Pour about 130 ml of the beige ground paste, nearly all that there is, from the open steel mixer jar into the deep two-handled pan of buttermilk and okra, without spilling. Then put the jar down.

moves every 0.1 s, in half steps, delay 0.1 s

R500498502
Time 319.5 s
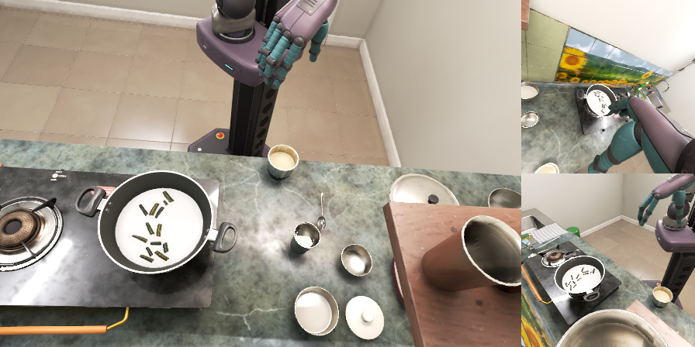C558 R529598370500600500428500431097t515488623i521606624m504606625r487607622l472604602e506541470

Rt500499499i500502499
Rt500492497i500509496m500505498r500503499
Rt498485492i500516491m500513492r500510495l499505497
R498500504t499480487i500522485m500518487r500513491l499511492
Rt499483487i500515488m500518486r500520485l498518484
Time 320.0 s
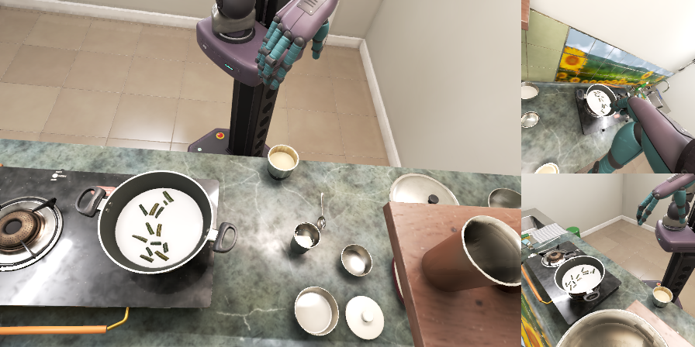C558 R529598370500600500428500431097t514474616i521619618m504618618r487615617l471609599e506541470

Ri500510490r500514488l499513487
Rt501496495i500505494m500506495r500510492
Rl499505494
Rt501501500i500499501m500499501r500500501l500502498
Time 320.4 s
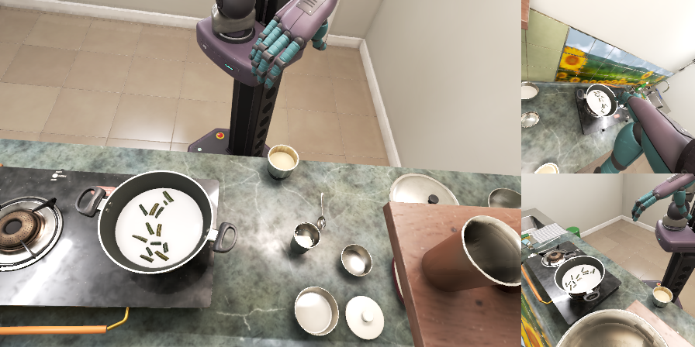C558 R529598370500600500428500431097t514464607i521629608m504630609r487630605l470622587e506541470

R500502504498498500500t500504504i500496504m500495504r500495504l501498502
R497508508498494500500t500505505i500495504r500495505
R494520515494488501500i500494504m500495504r500494504l501498503
R492536523490478501500t500503503i500495504m500496504r500495504
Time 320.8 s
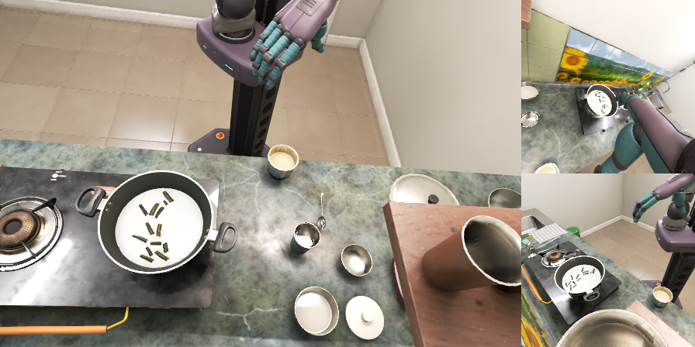C558 R529599370500600500429500429097t515468611i521625611m504625612r487626609l470621587e505541470

R489554531486470501500t500503502l501499502
R486572535484462500500t500501500i500501499m500501500l501497504
R486586537484456498500t500507504i500496502m500497501
R484596535482454498500t500502502i500499501m500499501
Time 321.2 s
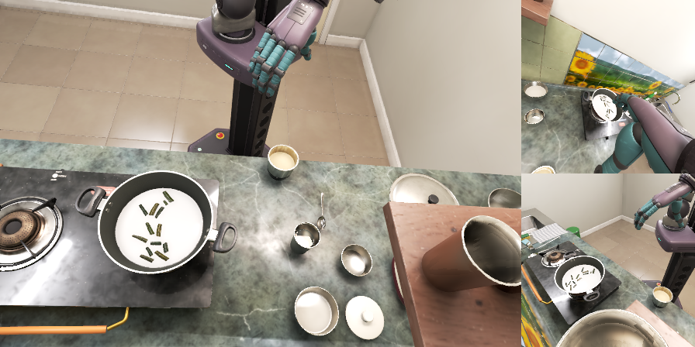C558 R528607374500600493441494419097t515470612i521622613m504623615r487622612l471619590e502541478

R486604535485454494500t500505503i500496502m500497501
R486610535485454492500t501514506i500492504m500494502
R486616533489454489500t500500499i500499500m500499500
R487622531492456485500t500495497i500504498m500502499
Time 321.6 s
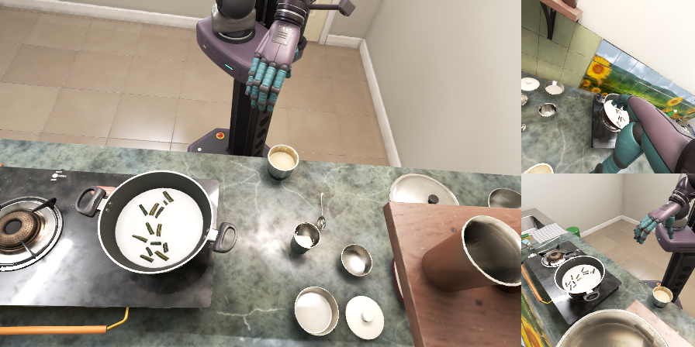C558 R525626379506599484465487407097t515482619i521615617m504617617r487622612l472618591e498542488

R487628531496458479500m500504499
R487632529499462474500i500503499
R489632527503466468500
R489630525506470462500
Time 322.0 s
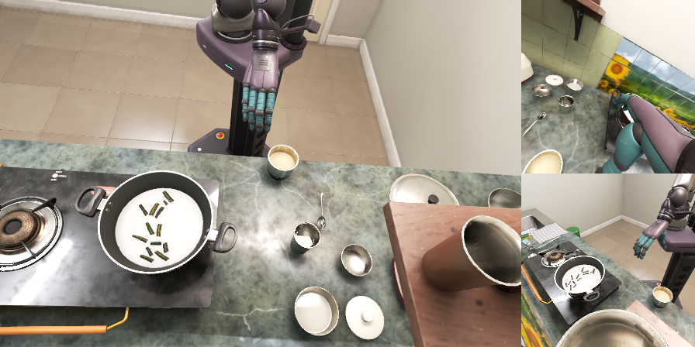C558 R524643382518597485483489402097t515473614i521621614m504621616r487622612l472618591e499541485

R492626521510476459500
R492620519511480455500e526524330
R492612517513486453500e515540317
R492606515511490451500
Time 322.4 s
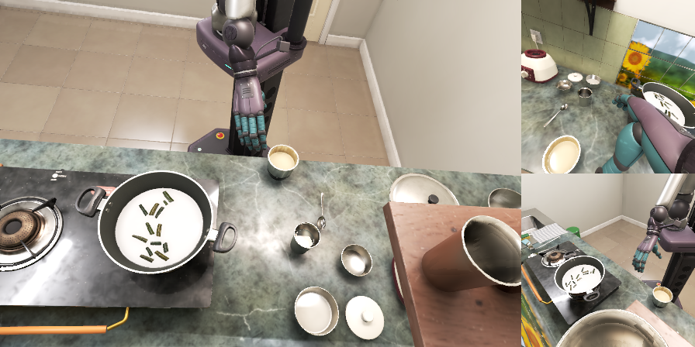C558 R524665386543590496495497400097t515473614i521621615m504621616r487622612l472618591e505543458

R493600513511494451500
R493596511509498449500
R495592510507500449500
R497590510505500448500
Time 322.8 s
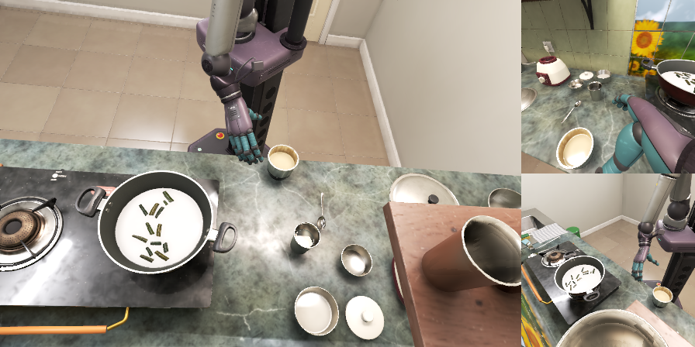C558 R524680387565576502498504400097t515473614i521621615m504621616r487622612l472618591e501556429

R499588510503500448500
R499586510499502450500e421654371
R501584510497502451500
R503578508495502453500
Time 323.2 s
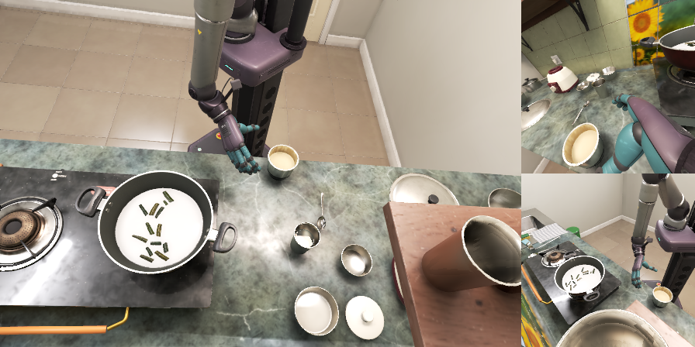C558 R524693388583556503499506400097t515473614i521621615m504621616r487622612l472618591e489578408

R503570506492500459500
R503558506492500465500
R504544504491500475500
R504530504494502481500
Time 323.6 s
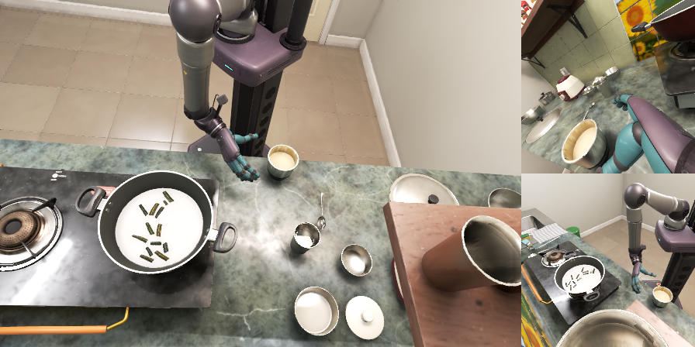C558 R525702389592539501500502400097t515473614i521621615m504621616r487622612l472618591e479599399

R502518504
hold
R500504504498500498500
R500500502
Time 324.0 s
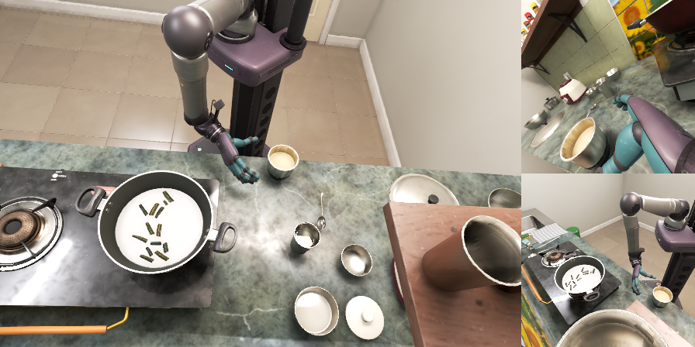C558 R525704389594534500499500400097t515473614i521621615m504621616r487622612l472618591e476604398

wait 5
R502498504
hold
hold
R500498504
hold
hold
R510504503
R522508504m500499500
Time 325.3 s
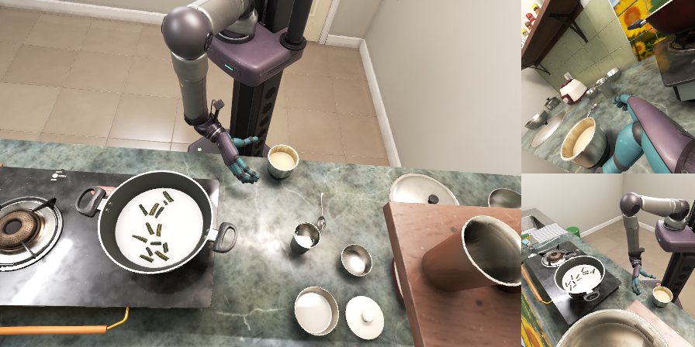C558 R525704389594534500500500400097t515473614i521621615m504621616r487622612l472618591e476605398

R546518505e524522486
R568524505t500501500r500498501l500498502e536530482
R582524505t500505503i500497502m500499501
R586520505t500503502i500496503m500496503r500496503l500497503
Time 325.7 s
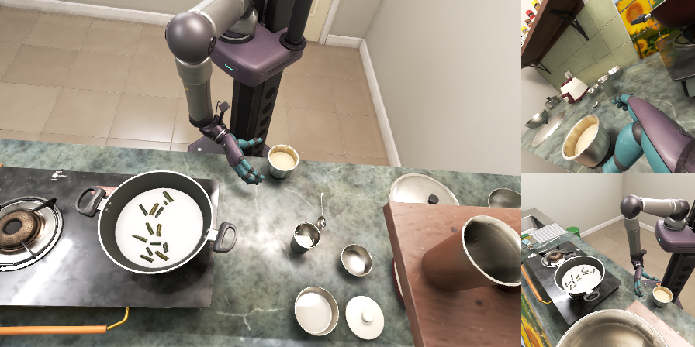C558 R532707389594534500500500400097t514474614i521621615m504621616r487621613l471617592e480609396

R578514504t501506503i500497501m500499500
R566510505t501515506i500492503m500496501r500496503l500496503
R548506503t500501501i500496503m500496503r500496503l500496503
R534502504t500498500i500499502m500498503r500497502
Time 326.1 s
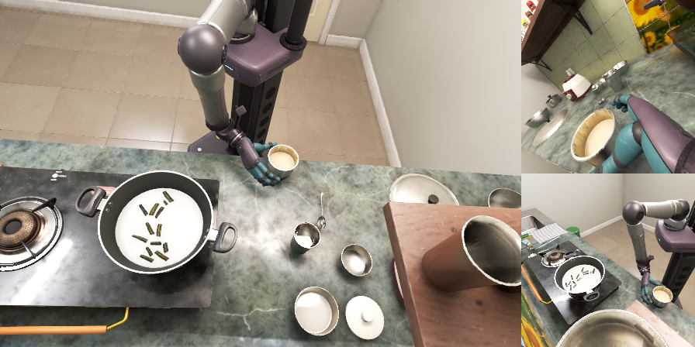C558 R544709390594534500500500400097t515484620i521614618m504617617r488616616l472613596e485612394

Rt500496499i500500501m500498503
R510498503t500506502i500496501m500498500
Rt500521505i500489503m500494501
Rt500501500i500499500m500499500r500495503l500495504
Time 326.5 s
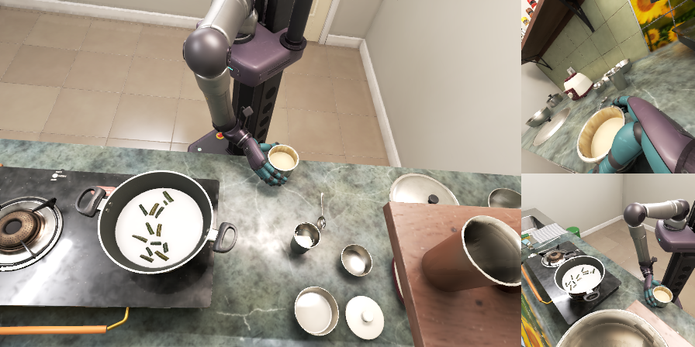C558 R547710390594534500500500400097t515482619i521613620m504614621r488614618l471611597e487612394

Rt500501500i500499501m500498501r500494503
hold
Rt500502501i500498501
Rt500495500i500501501m500499502r500496501l501495503
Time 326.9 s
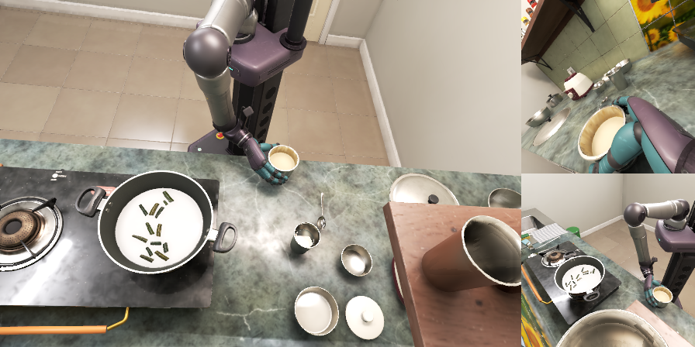C558 R548710390594534500500500400097t515489621i521608622m504611621r488609620l471606601e487612394

Rt500497501i500500501m500498502r500496501
Rt500500502i500499502m500498503
Rt500504502i500495503m500496503r500494500l500497502
Rt500501500i500495502m500496502r500494500l500497502
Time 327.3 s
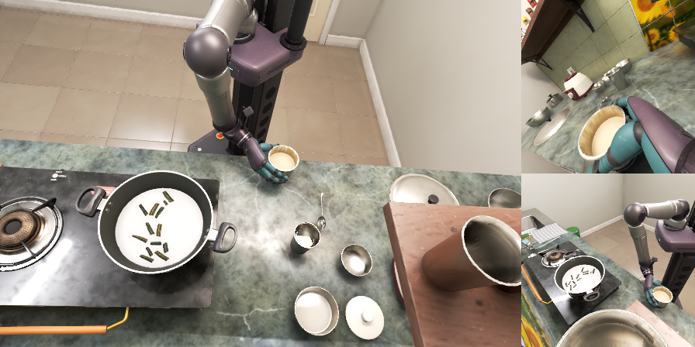C558 R547710390594534500500500400097t515486622i521608623m504609624r488604621l472602604e487612394

Ri500498501m500494501r500494500l500496502
Rm500494500r500494500l500496502
Ri500502499m500495500r500494500
Rm500495500r500494500l500498501
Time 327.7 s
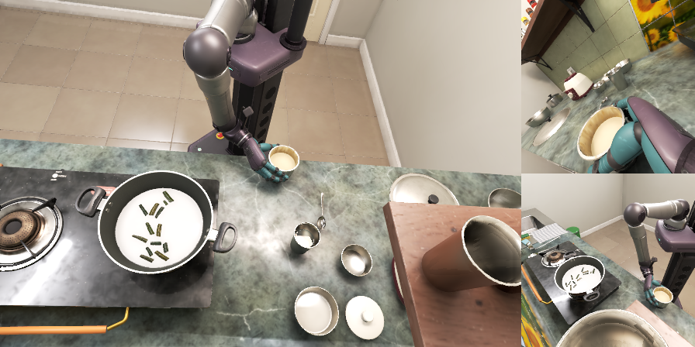C558 R547710390594534500500500400097t515486622i521605624m504602625r488596621l472597606e487612394

Rm500495500r500494500l500496502
Rm500495500r500494500
Rm500495500r500494500l500496502
Rm500495500r500500501l500496501
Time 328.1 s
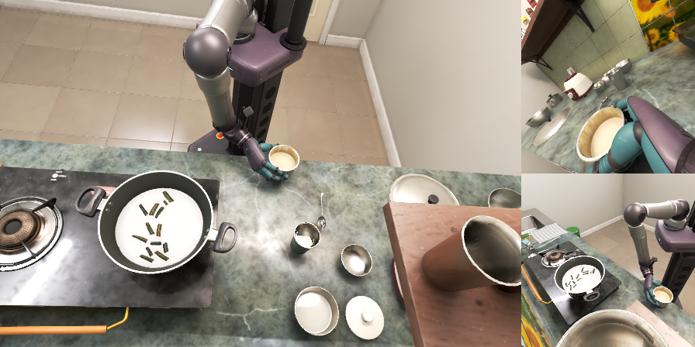C558 R547710390594534500500500400097t515485622i520603625m504596625r488590621l472593608e487612394

Rm500495500r500501500l500496501
Rm500495500l500496500
Rm500495500l500499499
Rt500505502i500499501m500499500r500502500l499506498
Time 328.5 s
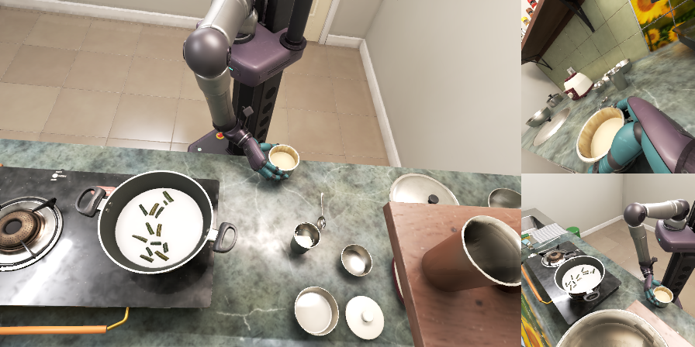C558 R547710390594534500500500400097t515485622i520602625m504591625r488591621l473584611e487612394

Rt501523505i500490503m500495500l499510497
Rt502541504i500481504m500490499
Rt502546501i500478503m500485498r500496500
Rt501542500i500477503m500483498r500493500
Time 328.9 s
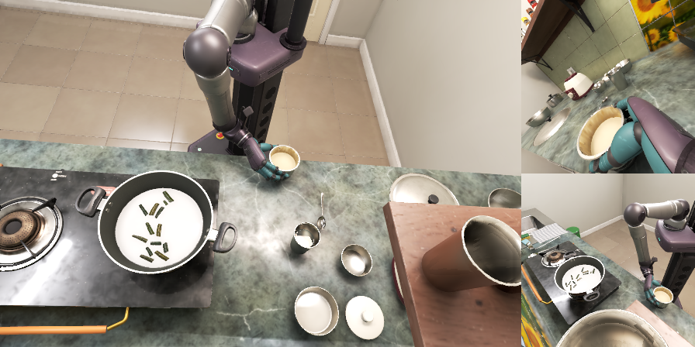C558 R547709390594534500500500400089t515493624i521600626m504592626r488593621l472593608e487612394

Rt501545501i500471501m500479497l500497501
Rt501547501i499473501r500494500
Ri500476500m500481497r500494500l500497501
Ri500482501
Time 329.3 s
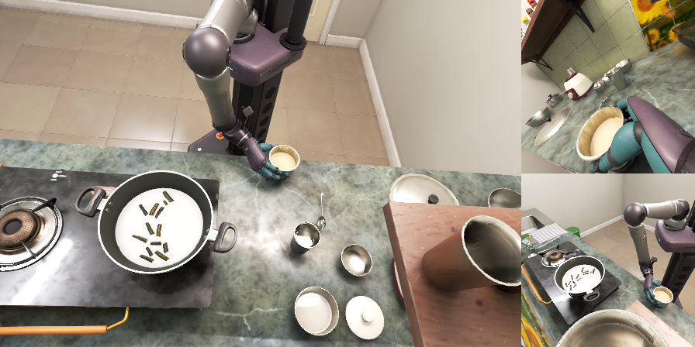C558 R547710390594534500500500400086t515492624i520593627m504591626r487591621l472590609e487612394

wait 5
R500496500
R500492500t499545501i500480501m501479497
R502484502
R502470504
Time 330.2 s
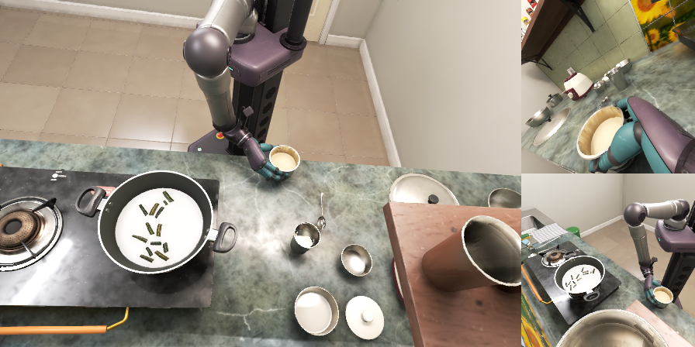C558 R547709389594534500500500400086t515493624i520594626m504592626r487591621l472590609e487612394

R500454504e505454511
R500444504e504442515
R500440502e508436517
R500448504
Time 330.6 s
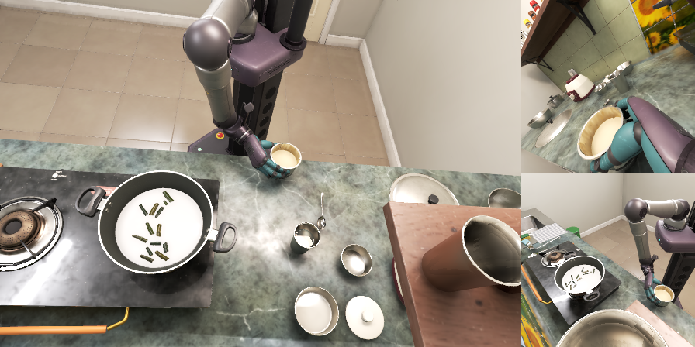C558 R547703390594534500500500400086t514493624i520594626m504592626r487592621l472590609e487604396

R500460502
R500474502
hold
hold
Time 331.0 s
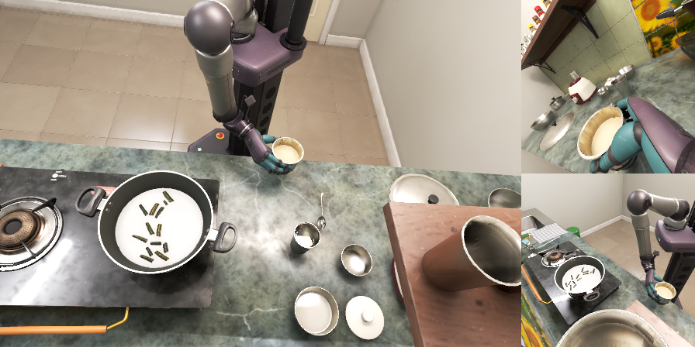C558 R548697389594534500500500400086t514493624i520594626m504592626r487592621l472590609e487599397

hold
Rt502544501r501492501
hold
R500496504
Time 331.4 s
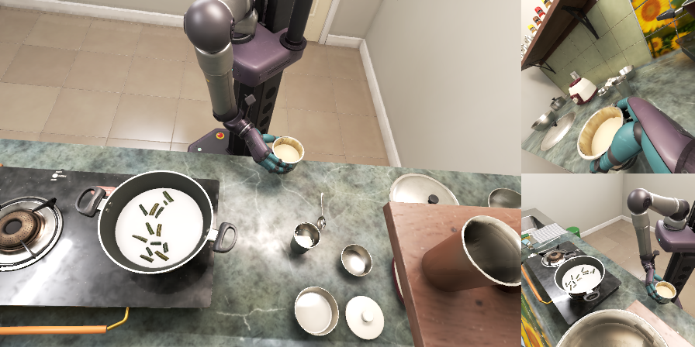C558 R548697389594534500500500400086t514493624i520594626m504592626r487592622l472590609e487598397

R500488504
R498474502r501493500
R494446499
R488420495
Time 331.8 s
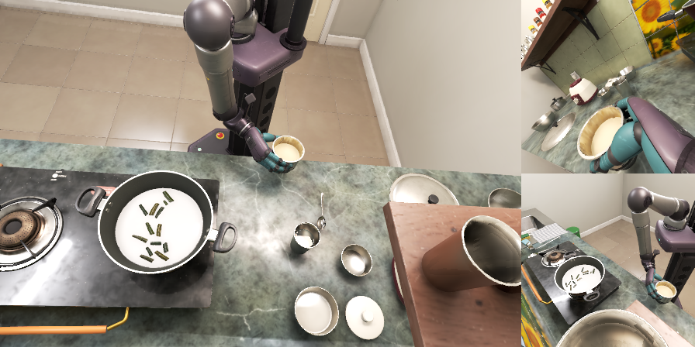C558 R547694389594534500500500400086t514493624i520594626m504592626r487592622l472590609e487595399

R479394488500502500500
R466378480500506500500e499364584
R449372472500512500500e500362599
R433374465500520500500e499370608
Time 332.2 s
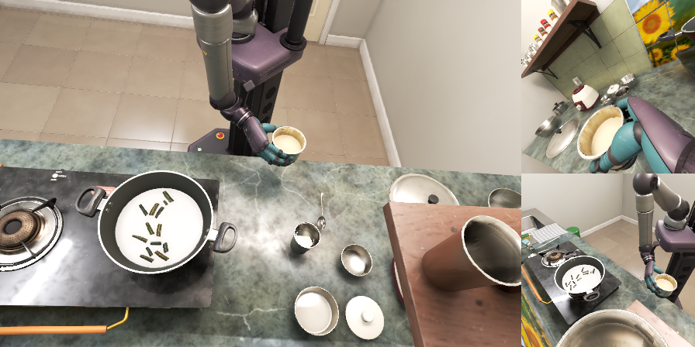C558 R543677386594534497497500400086t514493624i520594626m504592626r487592622l472590609e487576410

R420384459500528500500e496386612
R408394454500536500500t502543502e498402610
R399406451500542500500e501420605
R393416450500548500500e504434595
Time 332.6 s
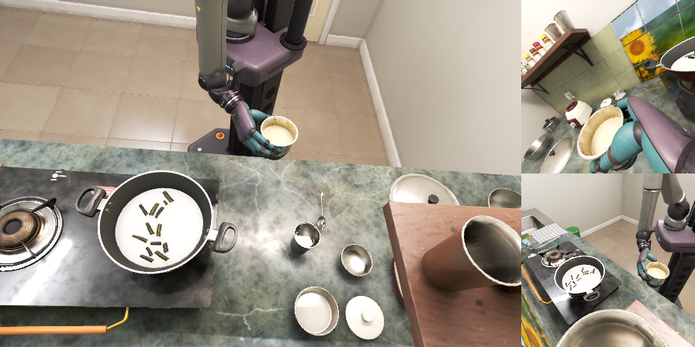C558 R530661378592535482481500402086t514492624i520594626m504592626r488592622l472590609e486559427

R391428450500552500500e507450583
R392438452498552500500e511458568
R394450453500554500500e512470556
R396458453500554500500t503543502e513476544
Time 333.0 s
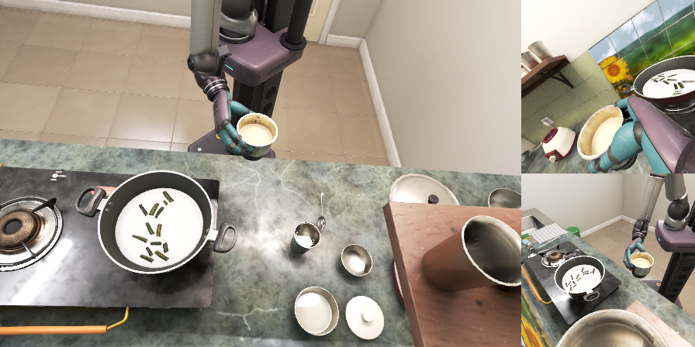C558 R515652371585535461458500409087t514492624i520594626m504592626r487592622l472590609e487553436

R398466453500554500500e515482534
R400470453498554500500
R400476453498554500500
R399480451500554500500
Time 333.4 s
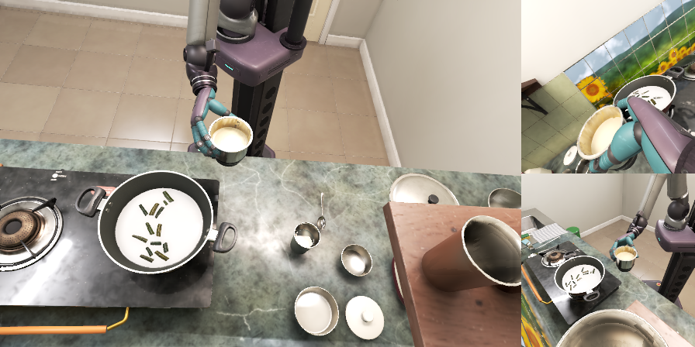C558 R499647362571534438434500425087t515492624i520594626m504592626r488592622l472590609e489550442

R395484447500552504500
R391486442501550508500
R390488438502546516500t501542502m500478497
R388492434505540525500
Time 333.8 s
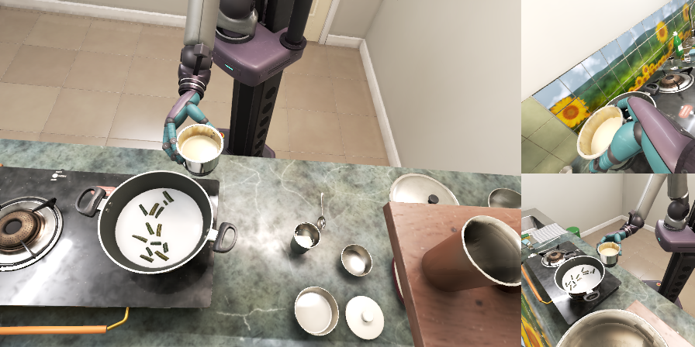C558 R479645351547537420415497448087t515492624i520594626m504592626r488592622l472590609e490550441

R389494432508530535500e514520461
R389496428512522541500
R395498431513512546500
R403498431515504548500
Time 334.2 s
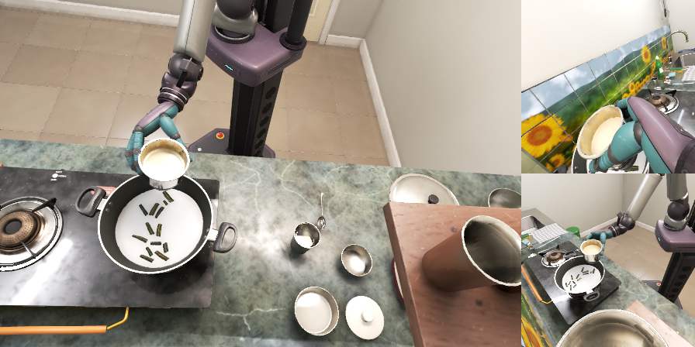C558 R462645339528548417410483460087t515492624i520594626m503592626r487592622l472590609e492553435

R414498439517496548500
R427498446519490548500t502548500i500479501m501482497r500494500
R444498456519488548500
R457498465517488546500
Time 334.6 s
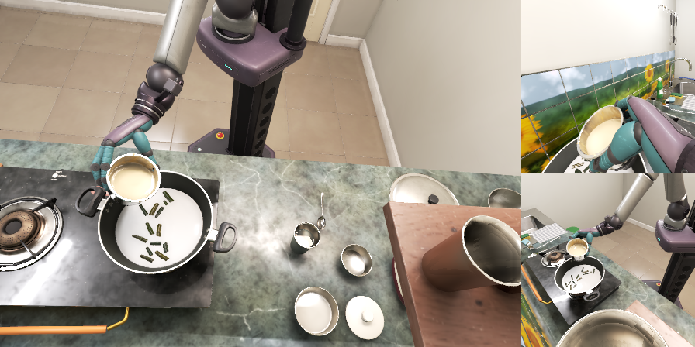C558 R449646330517561423418465454086t515493624i520595626m504593626r487592622l472590609e490557429

R474500475517488546500
R490500483517486544500
R499502492517486544500
R504502496516488540500
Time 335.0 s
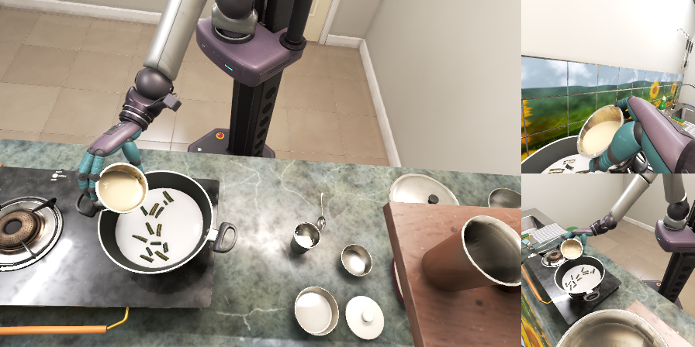C558 R446647326506571430432452445086t516494624i520595626m504593626r487592622l472590609e493559426

R506502497514490538500e534510483
R508502497514490536500
R510500497514490536500
R510500499514490536500
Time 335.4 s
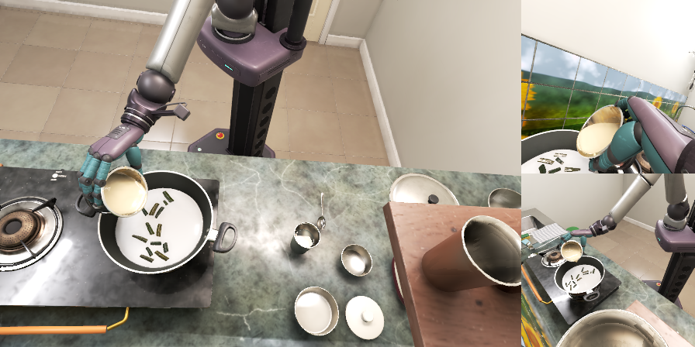C558 R446649326497576435444445438086t516494624i520595626m504593626r487592622l472590609e496560424

R510498499513490534500
R510496499513490534500
R512494497513490534500
R514494497512490535500
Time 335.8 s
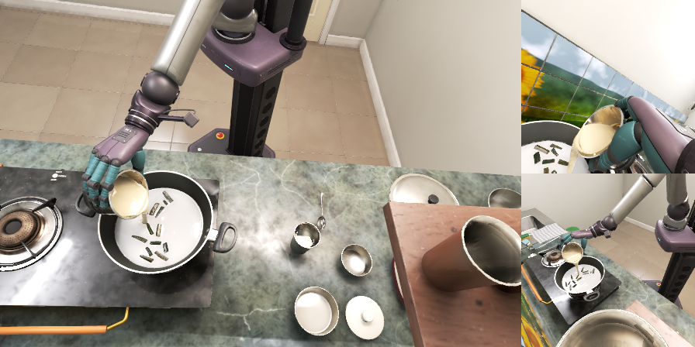C558 R447649325486579440458441431086t517494625i520595626m504593626r487592622l472590609e501561423

R514496497514490536500
R514496497515488534500
R514498497515490534500
R516498500513490534500
